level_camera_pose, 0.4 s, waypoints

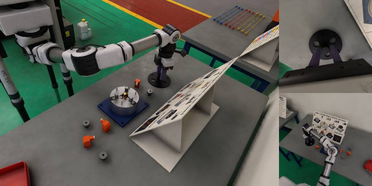R 175 582 720, 1 100 0, 33 0 -95, 34. Base. Camera 1467, 8 71 70, 99 -12 0
R544645430501600500533500405034 B500500500

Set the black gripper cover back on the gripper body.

R544646430501600500533500405013
